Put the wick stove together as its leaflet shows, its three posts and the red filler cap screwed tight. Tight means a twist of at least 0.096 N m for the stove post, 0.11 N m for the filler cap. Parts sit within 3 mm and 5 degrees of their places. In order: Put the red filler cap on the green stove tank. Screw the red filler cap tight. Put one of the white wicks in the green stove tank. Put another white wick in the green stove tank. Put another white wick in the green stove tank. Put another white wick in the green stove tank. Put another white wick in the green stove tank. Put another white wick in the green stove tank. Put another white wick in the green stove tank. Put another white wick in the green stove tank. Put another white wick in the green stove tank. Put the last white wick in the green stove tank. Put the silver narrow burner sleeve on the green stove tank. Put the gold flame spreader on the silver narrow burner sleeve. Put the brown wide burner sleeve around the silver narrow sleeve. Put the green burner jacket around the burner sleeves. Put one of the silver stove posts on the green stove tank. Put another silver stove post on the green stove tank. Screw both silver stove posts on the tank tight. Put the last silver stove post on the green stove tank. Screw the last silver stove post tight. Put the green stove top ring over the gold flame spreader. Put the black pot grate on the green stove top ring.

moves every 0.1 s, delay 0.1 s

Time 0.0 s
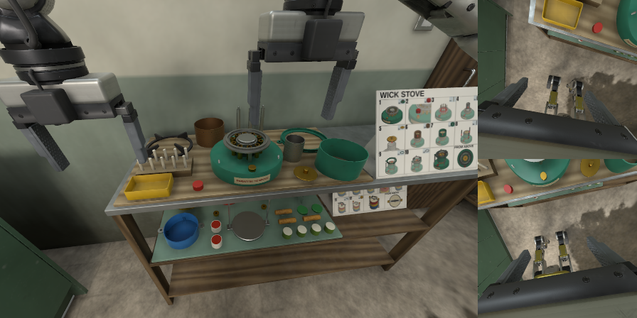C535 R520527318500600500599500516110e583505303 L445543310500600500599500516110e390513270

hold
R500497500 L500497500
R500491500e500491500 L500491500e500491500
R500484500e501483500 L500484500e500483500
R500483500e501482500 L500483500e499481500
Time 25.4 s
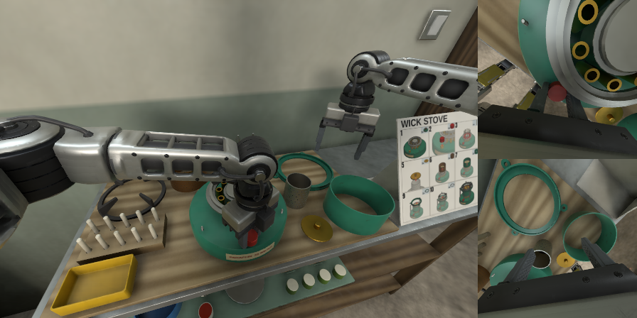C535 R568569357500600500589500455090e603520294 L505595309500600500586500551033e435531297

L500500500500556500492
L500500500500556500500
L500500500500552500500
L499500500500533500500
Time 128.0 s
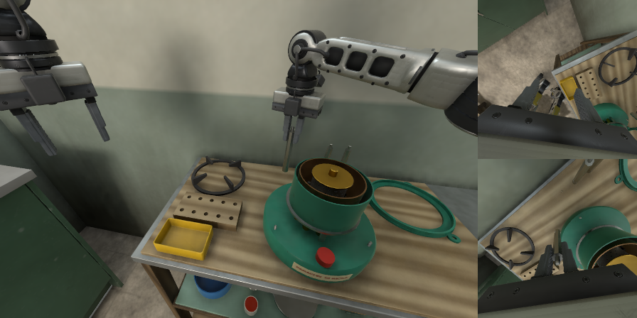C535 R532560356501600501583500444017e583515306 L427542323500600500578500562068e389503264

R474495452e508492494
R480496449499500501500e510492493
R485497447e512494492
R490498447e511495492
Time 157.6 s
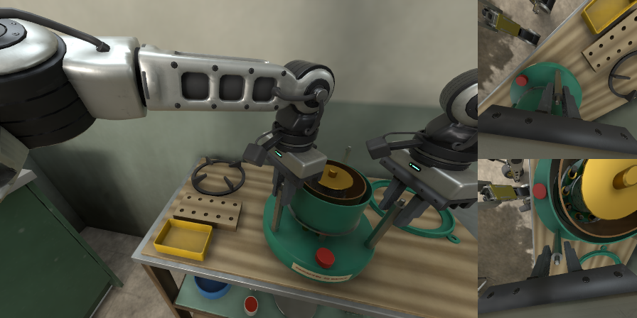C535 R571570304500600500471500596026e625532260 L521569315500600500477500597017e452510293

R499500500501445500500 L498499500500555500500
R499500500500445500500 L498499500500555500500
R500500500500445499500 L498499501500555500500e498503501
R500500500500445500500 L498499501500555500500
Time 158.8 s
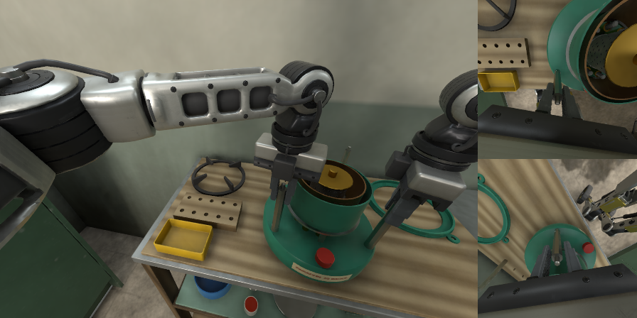C535 R571570304500600500461500408026e625532260 L521569315500600500580500440017e452519295

R500500500500445500500 L500500501500508500515
R500500500500445500500 L500500501500479500509
R500500500500445500500 L500500501500456500500
R500500500500445500500 L500500500500446500500
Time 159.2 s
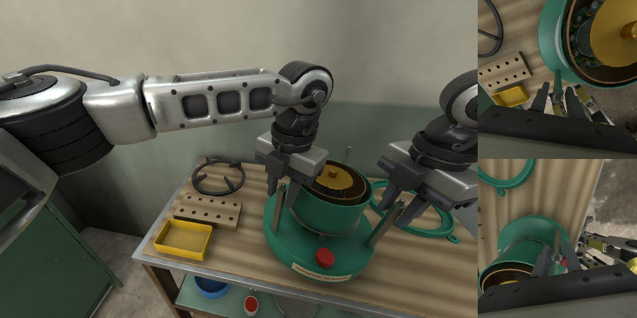C535 R571570304500600500541500409026e625532260 L521569315500600500582500443026e452518295

R500500500500445500500 L500500499500445500500
R500500500500445500500 L500500499500445500500
R500500500500445500500 L500500500500445500500e500492498
R500500500500445500500 L501500500500445500500
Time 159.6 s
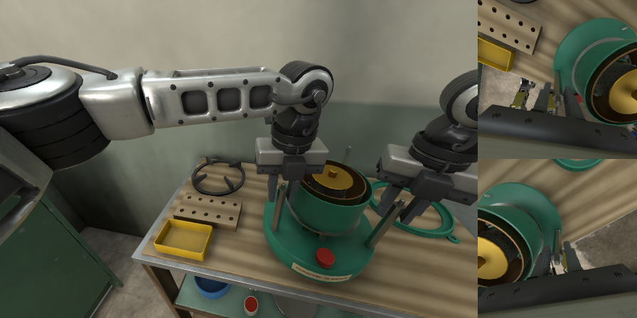C535 R571570304500600500595500467026e625532260 L521569315500600500598500521026e452516295

R500500500500445500500 L501500500500445500500
R500500500500445500500 L500500500500445500500
R500499500500449500500 L500500500500445500500
R500500500500468500500 L500500500500445499500
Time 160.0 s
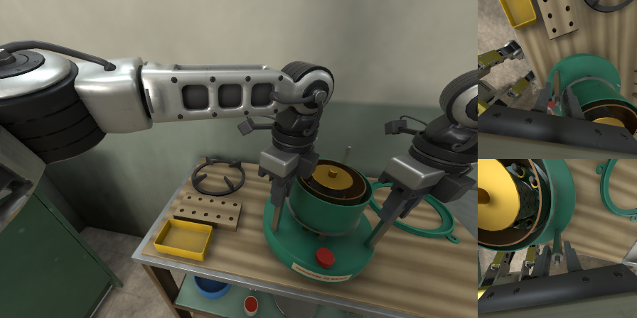C535 R571570304500600500589500546026e625533260 L521569315500600500552500585026e452513294

R500500500500491500484 L500500500500445500500e500489496
R500500500500520499500 L500499500500445500500
R500500500500543500500 L500499500500446500500
R500500500500554500500 L499500500500446500500
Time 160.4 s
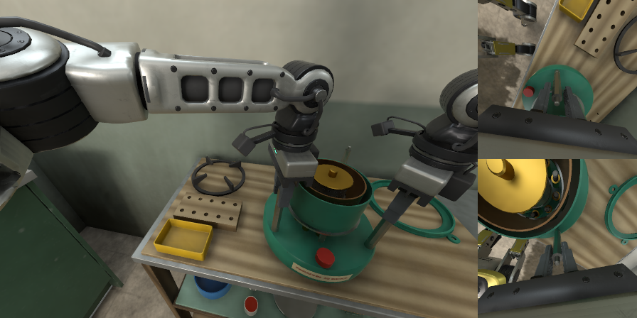C535 R571570304500600500590500544017e625533260 L521569315500600500473500596026e453508292

R500500500500555500500 L500501500500445500500
R500500500500555500500e500497499 L501500500500445500500
R500500500500555500500 L500500500500445500500
R500500500500555500500 L500500500500445500500
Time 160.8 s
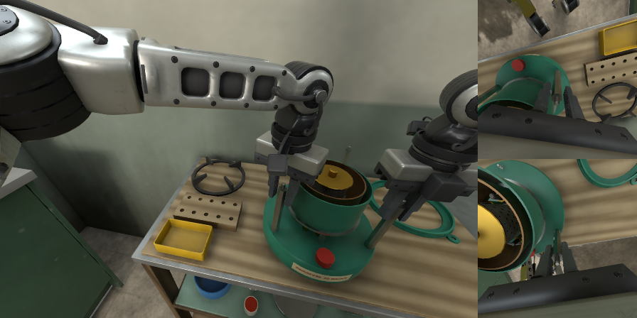C535 R571570304500600500594500465017e625533260 L521570315500600500412500547026e454505291

R500500500500555500500 L500500499500445500500
R500499500500556500500 L500499500500445500500
R500499500500556500500 L500500500500445500500
R500499500500555500500 L500500500500445500500
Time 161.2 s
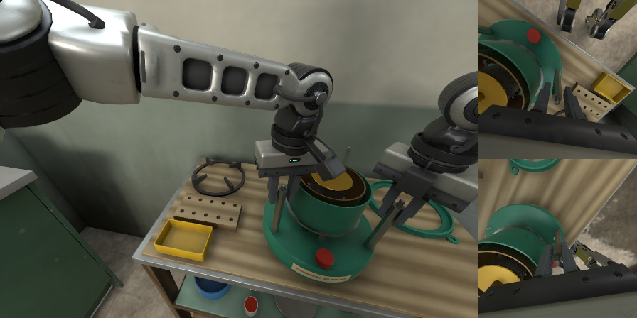C535 R571570304500600500538500407017e625533260 L521570315500600500405500468026e455501289

R500499500500555500500 L500500500500445500500
R500499500500555500500 L500500500500445500500e508487490
R500499500500555500500 L500500500500445500500
R500499500500555500500 L500499500500446500500
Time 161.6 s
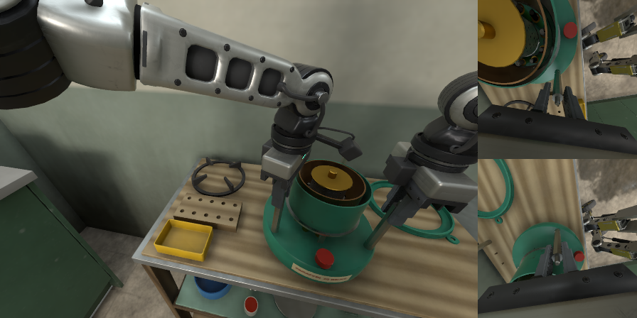C535 R571570304500600500458500409017e625533260 L521570315500600500459500409026e458495285

R500499500500555500500 L500499500500449500500
R500499500500555500500e500498499 L500500500500467500500
R500499500500555500500 L500500500500491500483
R500499500500555500500 L499500500500521500500
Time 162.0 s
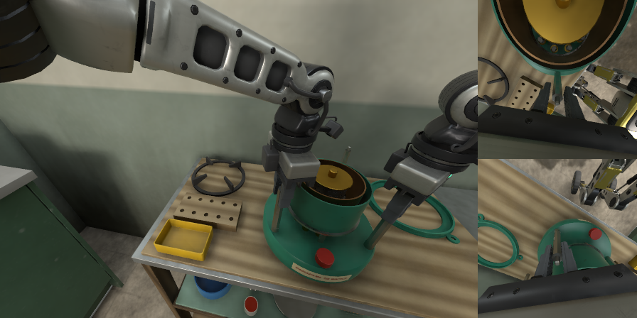C535 R571571304500600500405500468017e625533260 L521570315500600500517500401024e461492282

R500499500500555500500 L499500500500544500500
R500499500500555500500 L499500500500554500500
R500499500500555500500 L499500500500555500500
R500499500500556500500 L499500500500555500500
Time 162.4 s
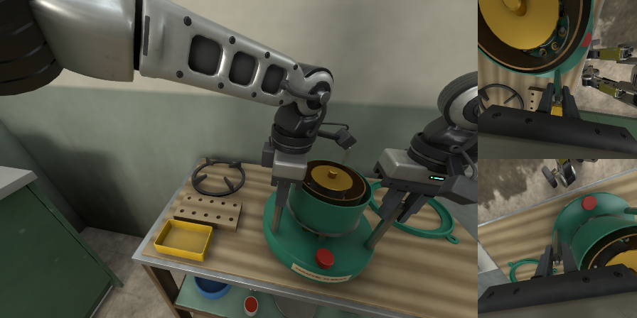C535 R571571304500600500412500547017e625533260 L521570315500600500456500410017e457497286

R500499500500556500500 L499500500500555500500
R500499500500555500500 L499500500500555500500
R500499500500555500500 L500500500500555500500
R500499500500555500500 L500500500500555500500
